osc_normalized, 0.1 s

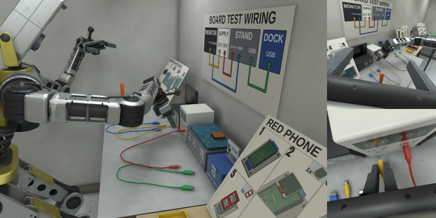R 602 -129 54, 43 -14 -89, -31 -95 0, 11. L 443 298 360, 34 -94 -7, -93 -33 -13, 110. Base. Camera 87 -961 480, 46 82 -34, 87 -49 0

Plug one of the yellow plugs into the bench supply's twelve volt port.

[0.020, -0.006, -0.001, 0.000, 0.000, 0.000, 1.00, 0.000, 0.000, 0.000, 0.000, 0.000, 0.000, -1.00, 0.000, 0.000, 0.000]
